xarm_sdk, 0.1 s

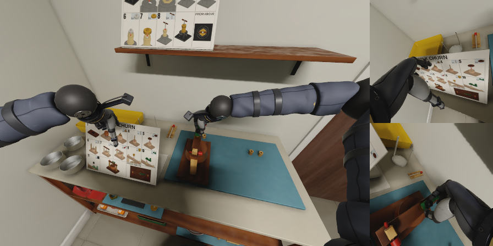R 553 -144 255, 5 0 -100, 99 15 5, 16, tips 15 25 124, 16 68 125, 6 44 70, -9 40 61, -21 39 56. L 521 200 316, 0 0 -100, -96 -26 0, 96, tips 15 13 123, 24 -106 124, 6 -106 125, -10 -40 66, -21 -39 59. Base. Camera 135 -13 648, 77 -12 -63, -15 -99 0
right.set_servo_cartesian([553.2, -143.6, 254.8, 177.4, 0.1, 98.9])
right.set_gripper_position(141)
right.move_thumb(14.9, 25.1, 123.9)
right.move_index(15.7, 68.3, 125.3)
right.move_middle(6.4, 43.8, 70.3)
right.move_ring(-9.5, 40.3, 61.5)
right.move_little(-21.3, 39.2, 55.7)
left.set_servo_cartesian([521.0, 200.4, 316.1, 179.9, -0.2, -74.7])
left.set_gripper_position(850)
left.move_thumb(14.8, 12.7, 122.8)
left.move_index(23.9, -106.1, 124.0)
left.move_middle(6.5, -106.2, 125.3)
left.move_ring(-9.9, -40.2, 66.0)
left.move_little(-21.4, -38.7, 59.4)
base.move(0.0, 0.0, 0.0)

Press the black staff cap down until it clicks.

right.set_servo_cartesian([553.2, -143.6, 254.9, 177.4, 0.1, 98.9])
right.set_gripper_position(145)
right.move_thumb(15.0, 24.6, 124.0)
right.move_index(14.7, 68.3, 125.3)
right.move_middle(6.4, 42.8, 73.3)
right.move_ring(-9.5, 40.2, 63.2)
right.move_little(-21.2, 40.1, 58.3)
left.move_thumb(14.9, 12.6, 122.8)
left.move_index(23.8, -105.4, 123.9)
left.move_middle(6.4, -106.4, 125.3)
left.move_ring(-9.8, -40.4, 66.5)
left.move_little(-21.2, -38.6, 59.3)
